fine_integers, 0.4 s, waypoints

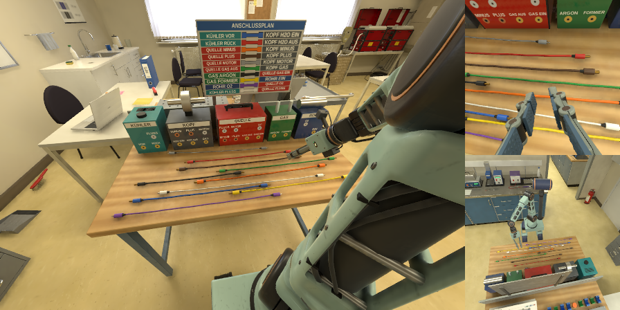R 431 -196 138, 54 19 -82, 35 -94 1, 25. Base. Head -9 41. Camera 3 122 546, 74 -11 -66, -15 -99 0
43141,-19635,13836,-28673,-5191,-8955,2514,0,0,0,-1508,7200

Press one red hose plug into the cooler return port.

48247,-6100,13036,-26158,-10352,-8228,2496,-7,0,0,-1484,7201
